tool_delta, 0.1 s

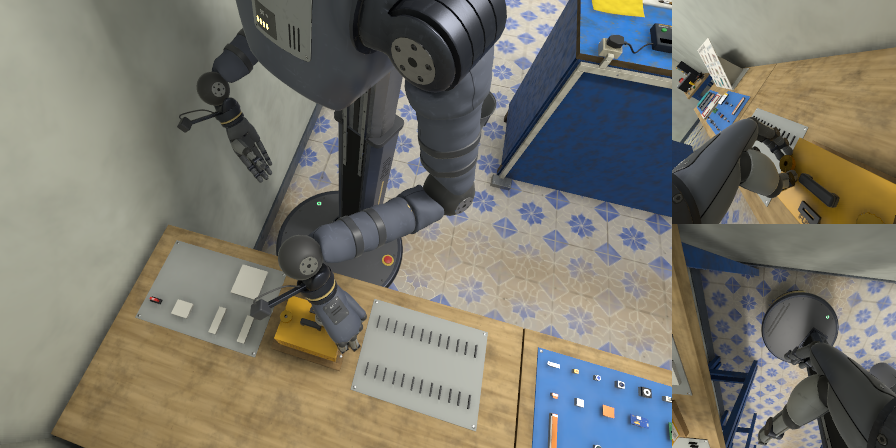R -200 776 526, 62 37 -70, -21 93 31, 96, tips 15 -12 123, 21 106 124, 4 106 125, -13 107 122, -28 104 102. L -6 745 117, 0 100 0, -65 0 76, 21, tips 15 -29 125, 24 -64 125, 6 -64 125, -10 -41 66, -21 -39 59. Base. Camera 847, -1 90 44, 100 1 0

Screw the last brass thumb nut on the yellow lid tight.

R500500500 L499499500500500501496t500501500i500505500m500505500r500500500l501501500 B500500500
